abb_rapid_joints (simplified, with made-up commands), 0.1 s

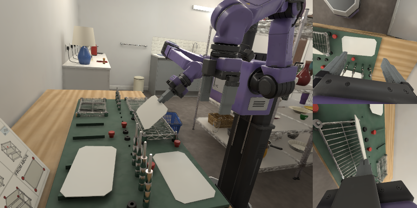R joints 107 12 79 114 -90 -104 47, 475 53 151, 71 2 -71, 71 2 71, 1. L joints 169 0 -26 102 29 -81 -5, 439 404 262, 0 0 -100, 0 100 0, 94. Torso joints 672. Base. Camera 728 832 407, -27 -91 -32, -96 25 10
T_ROB_R: MoveAbsJ [106.9,12.4,79.4,114.0,-89.7,-103.8,46.6], v10, fine, tool0;
T_ROB_R: g_MoveTo 0.8;
T_ROB_L: MoveAbsJ [168.9,-0.2,-26.0,101.7,28.8,-81.2,-4.5], v10, fine, tool0;
T_ROB_L: g_MoveTo 94.0;
Set_torso [671.8];
Set_base [0.0,0.0,0.0];

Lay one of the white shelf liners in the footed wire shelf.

T_ROB_R: MoveAbsJ [106.6,12.3,79.1,114.0,-90.1,-103.6,46.7], v20, fine, tool0;
T_ROB_R: g_MoveTo 0.5;
